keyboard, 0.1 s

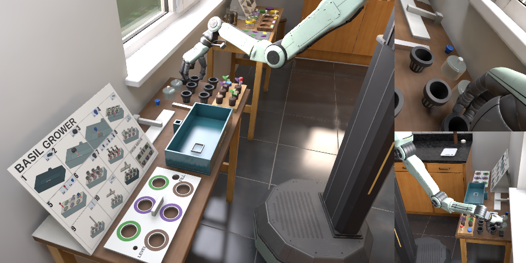R -19 685 1347, 0 100 0, -93 0 -36, 45, tips 20 22 149, 31 87 150, 8 85 150, -13 48 80. Base. Camera 730, 0 60 80, 100 1 0

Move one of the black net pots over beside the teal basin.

> r2 s1 x18 thumb 0 2 0 index 0 -1 0 middle 0 -1 -1 ring 0 0 -1
